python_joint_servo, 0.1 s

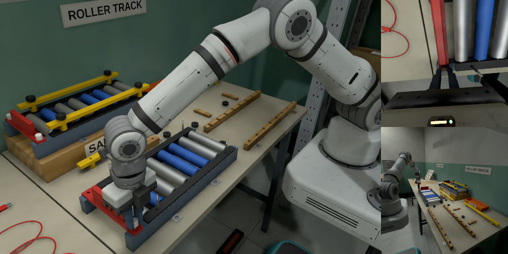R joints -64 49 79 0 52 62, 344 577 85, 0 0 -100, 4 -100 0, 16. Torso joints 539. Base. Camera -51 850 622, 55 -65 -52, -75 -66 2
arm.servo_j([-1.114, 0.855, 1.372, -0.002, 0.915, 1.078])
arm.gripper.move(0.016)
torso.move(0.539)
base.move(0.000, 0.000, 0.000)

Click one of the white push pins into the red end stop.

arm.servo_j([-1.114, 0.869, 1.371, -0.002, 0.904, 1.078])
arm.gripper.move(0.008)
base.move(0.000, 0.000, 0.001)
